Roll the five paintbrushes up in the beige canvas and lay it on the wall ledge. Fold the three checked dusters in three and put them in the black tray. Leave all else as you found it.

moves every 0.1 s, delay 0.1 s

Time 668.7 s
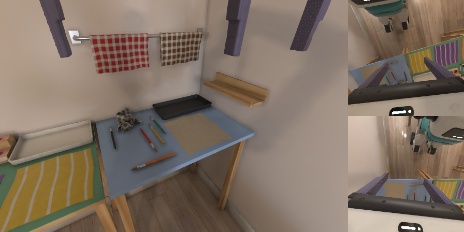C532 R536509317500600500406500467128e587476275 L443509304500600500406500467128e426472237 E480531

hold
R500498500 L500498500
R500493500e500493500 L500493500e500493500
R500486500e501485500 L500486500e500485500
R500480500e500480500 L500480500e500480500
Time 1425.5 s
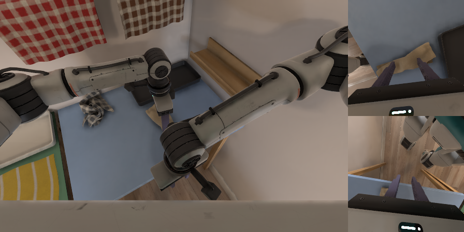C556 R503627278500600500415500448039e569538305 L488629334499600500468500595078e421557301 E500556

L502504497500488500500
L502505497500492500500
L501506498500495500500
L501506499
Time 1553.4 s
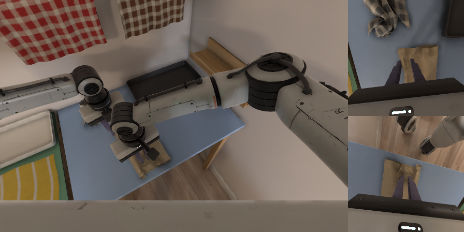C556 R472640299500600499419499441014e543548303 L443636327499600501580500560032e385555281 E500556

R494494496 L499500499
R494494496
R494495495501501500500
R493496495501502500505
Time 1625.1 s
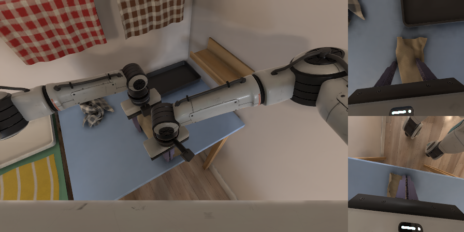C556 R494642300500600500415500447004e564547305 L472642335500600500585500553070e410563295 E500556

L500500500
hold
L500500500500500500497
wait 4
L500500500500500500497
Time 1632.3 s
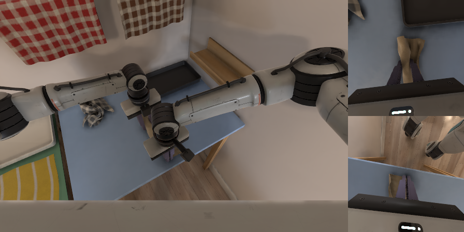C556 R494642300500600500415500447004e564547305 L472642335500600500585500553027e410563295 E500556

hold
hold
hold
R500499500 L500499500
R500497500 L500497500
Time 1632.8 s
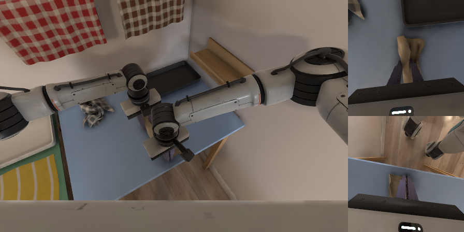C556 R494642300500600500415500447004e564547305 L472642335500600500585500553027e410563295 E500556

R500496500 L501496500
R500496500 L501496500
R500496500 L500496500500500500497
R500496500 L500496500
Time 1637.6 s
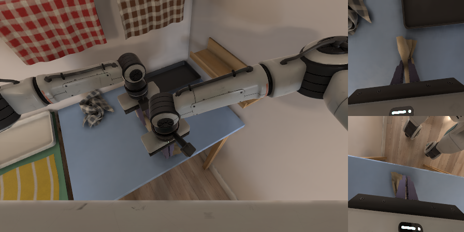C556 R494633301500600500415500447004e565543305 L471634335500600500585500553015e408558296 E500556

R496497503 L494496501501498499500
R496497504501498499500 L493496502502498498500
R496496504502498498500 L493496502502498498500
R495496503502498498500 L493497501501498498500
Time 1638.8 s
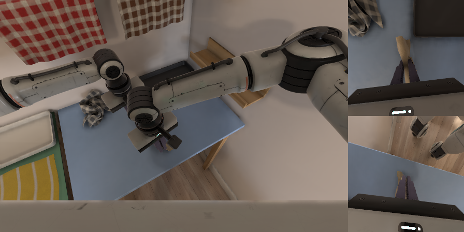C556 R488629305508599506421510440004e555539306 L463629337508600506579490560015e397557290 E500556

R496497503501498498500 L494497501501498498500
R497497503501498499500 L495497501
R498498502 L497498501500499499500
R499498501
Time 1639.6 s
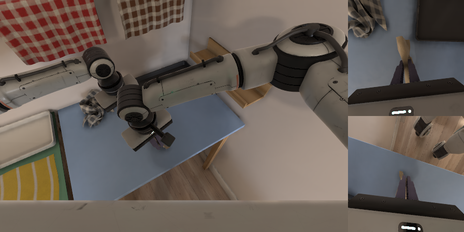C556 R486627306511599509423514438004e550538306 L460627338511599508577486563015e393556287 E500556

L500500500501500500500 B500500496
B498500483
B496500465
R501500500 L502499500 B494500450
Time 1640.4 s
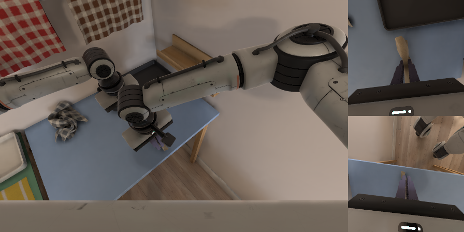C556 R487627307511599509422514439004e549538306 L461627339511599509578486561015e391556288 E500556

B496500462
B498500479
L498500500
R498500500
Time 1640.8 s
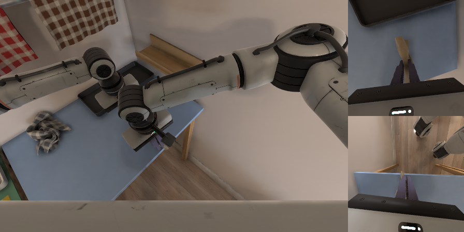C556 R488630307511599509424514437004e553541307 L462630339511599509576486563015e395559287 E500556

hold
R500500500
hold
hold
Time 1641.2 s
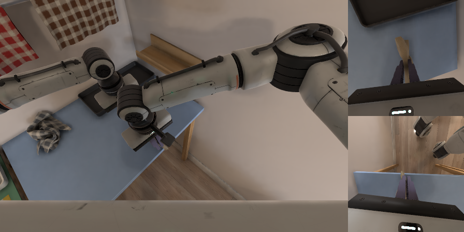C556 R488630307511599509424514437004e552541307 L462630338511599509576486563015e395559286 E500556

hold
hold
hold
hold
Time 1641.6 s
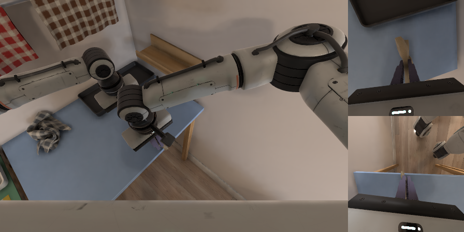C556 R488630307511599509424514437004e553541307 L462630338511599509576486563015e395559286 E500556

hold
hold
hold
hold
hold
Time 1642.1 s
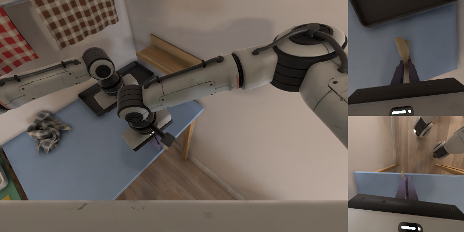C556 R488630307511599509424514437004e553541307 L462630338511599509576486563015e395559286 E500556

hold
hold
hold
hold
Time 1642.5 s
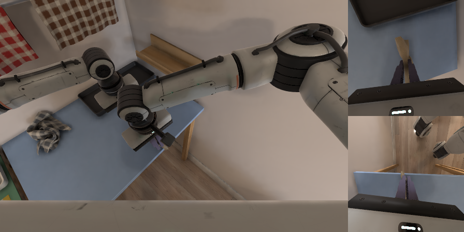C556 R488630307511599509424514437004e553541307 L462630338511599509576486563015e395559286 E500556

hold
hold
hold
hold
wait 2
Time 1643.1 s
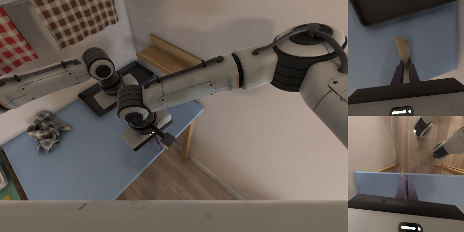C556 R488630307511599509424514437004e553541307 L462630338511599509576486563015e395559286 E500556

hold
hold
hold
hold
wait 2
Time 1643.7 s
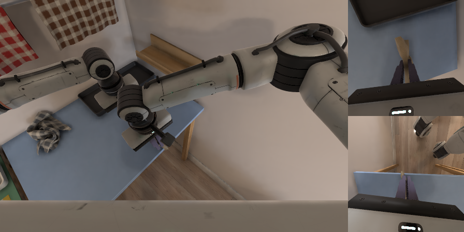C556 R488630307511599509424514437004e553541307 L462630338511599509576486563015e395559286 E500556

hold
hold
hold
hold
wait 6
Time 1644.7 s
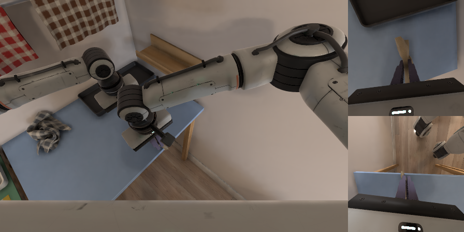C556 R488630307511599509424514437004e553541307 L462630338511599509576486563015e395559286 E500556

hold
hold
hold
hold
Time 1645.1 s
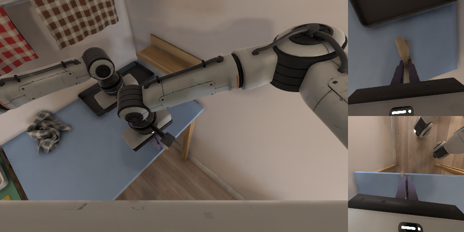C556 R488630307511599509424514437004e553541307 L462630338511599509576486563015e395559286 E500556

hold
hold
hold
hold
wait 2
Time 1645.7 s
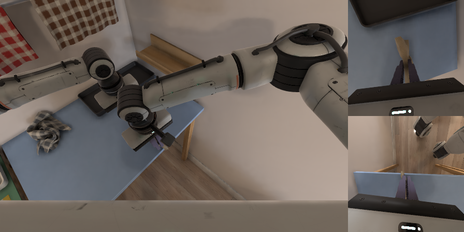C556 R488630307511599509424514437004e553541307 L462630338511599509576486563015e395559286 E500556

hold
hold
hold
hold
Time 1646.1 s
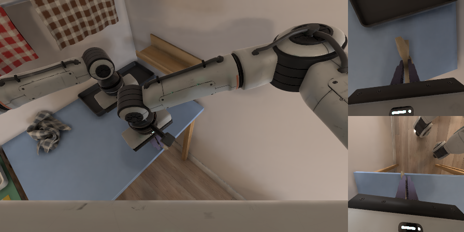C556 R488630307511599509424514437004e553541307 L462630338511599509576486563015e395559286 E500556

hold
hold
hold
hold
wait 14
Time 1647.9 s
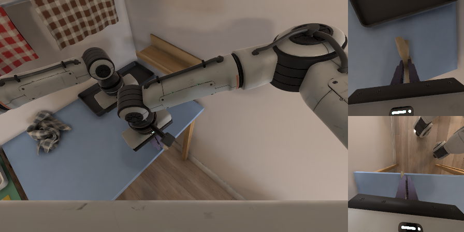C556 R488630307511599509424514437004e553541307 L462630338511599509576486563015e395559286 E500556

hold
hold
hold
hold
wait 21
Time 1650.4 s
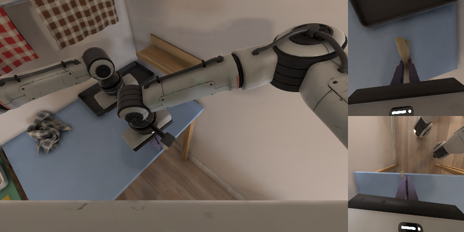C556 R488630307511599509424514437004e553541307 L462630338511599509576486563015e395559286 E500556

hold
hold
hold
hold
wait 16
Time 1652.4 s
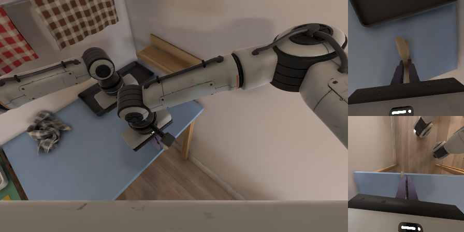C556 R488630307511599509424514437004e553541307 L462630338511599509576486563015e395559286 E500556

hold
hold
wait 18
R500499501 L500499501
R500499503 L500499502
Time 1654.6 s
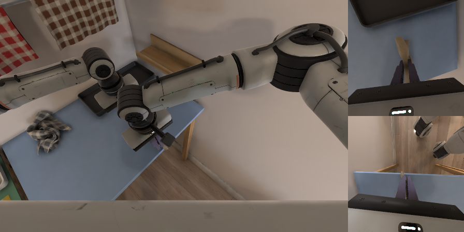C556 R488630307511599509424514437004e553541307 L462630339511599509576486563015e395559286 E500556

R500498506501499499500 L499498505501499499500
R500497508502498498500 L498497507501498498500
R500496509502498498500 L497496508502498498500
R500495511502498498500 L498495509502498498500
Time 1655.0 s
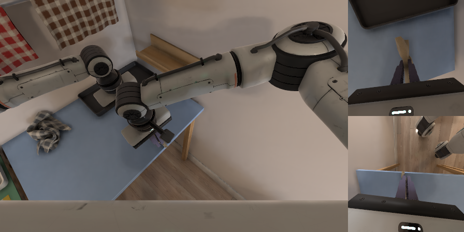C556 R488629310512599511425517435004e552540307 L461629341512599510575484565015e395558286 E500556

R499495512 L498495509502498498500
R499496511502499498500 L498495509502498498500
R500496511502498498500 L498496509502498498500
R500495512502498498500 L498496510501498498500
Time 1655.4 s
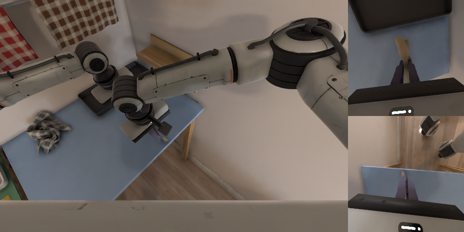C556 R488627315515598514427520434004e550539307 L460627345515598514572480566015e394558286 E500556

R500495512502498498500 L498495510501498498500
R500495511502498498500 L498495509502498498500
R500495511502498498500 L497495509502498498500
R500495511502498498500 L498495509502498498500
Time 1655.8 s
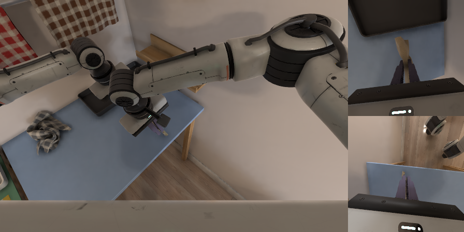C556 R488625320517597517430524433004e548537306 L459625349517597517569476568015e393557286 E500556

R500495511502498498500 L499495509502498498500
R501495510502498499500 L499495509502498498500
R502494509502499499500 L501493508502499498500
R504493508502499498500 L503492507502499498500
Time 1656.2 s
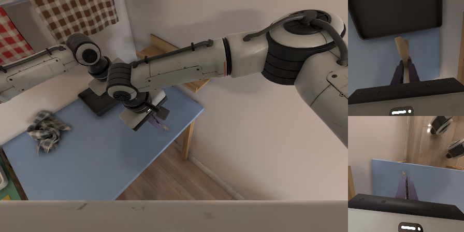C556 R488622325519596520433528431004e547536306 L459622353520596520567472569015e393557285 E500556

R504492507502499498500 L504491506502499498500
R505491506502500498500 L504491506
R505490506502500498500e500491500 L505491506502500499500
R505491506502500498500e501490499 L505491506502500498500
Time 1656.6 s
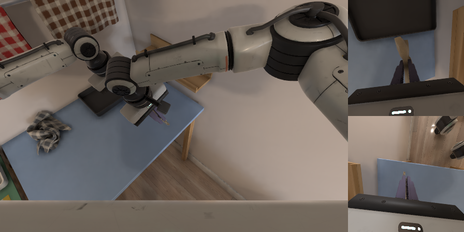C556 R490618328522595523434532432004e547534306 L460619356522595522565469569015e393556286 E500556

R505492506502499499500 L505491505502500498500e500497502
R505491506502499498500 L505491505502499498500e501496502
R506490507502500498500 L505489506502499498500
R506492506501500498500 L505493505501500498500
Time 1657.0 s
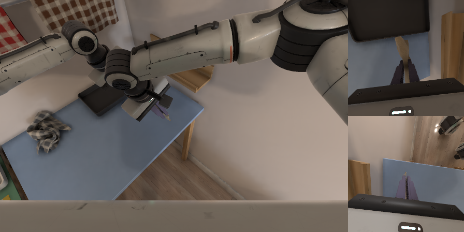C556 R493614330524593526436536432004e548529306 L462614358524594526564465568015e394555287 E500556

R505491507502500498500 L505491507502500498500
R505491507 L505491506502499498500
R505491506502499499500 L504491505502499499500
R506491506502499498500 L504491506502500499500
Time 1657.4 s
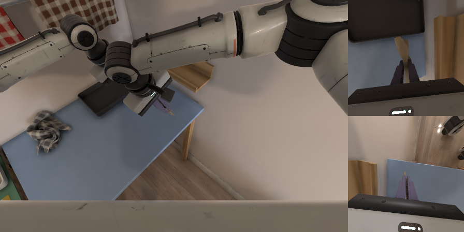C556 R495610333526592528436538433004e549527306 L465610361527592528562461568015e395554288 E500556

R506491506502500498500 L505491506502500498500
R505490507502500498500 L505491506502499498500
R505490507502499498500 L505490506502499498500
R505491506 L505490506
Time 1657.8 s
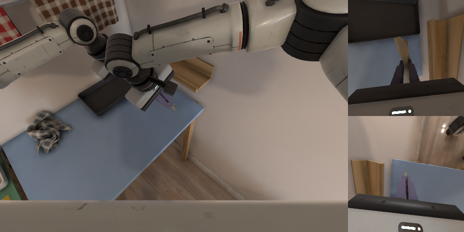C556 R497606336528591531438542434004e550525306 L467607364528591531561458567015e395554289 E500556

R505491506501500499500 L505491506501500498500
R506491506502500498500 L506491506502500498500
R506491507 L505491506
R506491507 L506490506
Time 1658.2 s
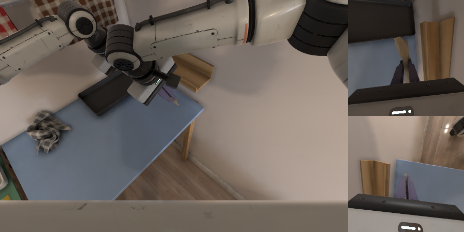C556 R500602339530589534440545434004e551522306 L469602366531589533560455566015e396553290 E500556

R506491507 L506491506
R506491506 L506491506
R506490506 L505490507
R506490507 L506490507
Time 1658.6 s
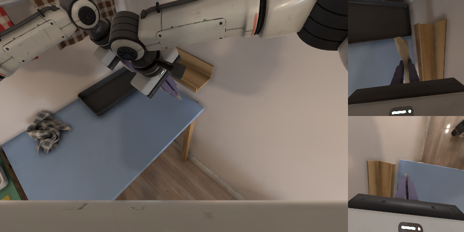C556 R502598342530589534440545434004e553520306 L471598369531589533560455566015e399551292 E500556

R506491507 L506490507
R506491506 L506490506
R505491506 L505492506
R504493505 L505493505
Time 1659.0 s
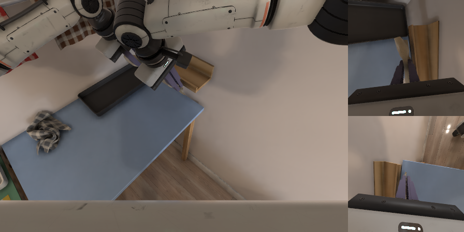C556 R505594345530589533440545434004e556518306 L474594372531589533560455566015e403549295 E500556

R503495504 L504495504
R502497502 L502497502
R501498501
L500499500
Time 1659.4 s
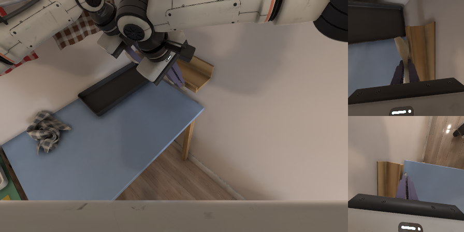C556 R506592346530589533440545434004e557517306 L475592373531589533560455566015e405548296 E500556

R500500500
hold
hold
hold
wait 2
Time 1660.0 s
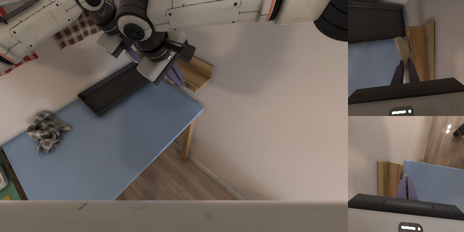C556 R506592346530589534440545434004e557517306 L475592373531589533560455566015e405548296 E500556

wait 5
L501500501
R501499501 L501499501
R503499503 L503498503
R504498504 L504498504
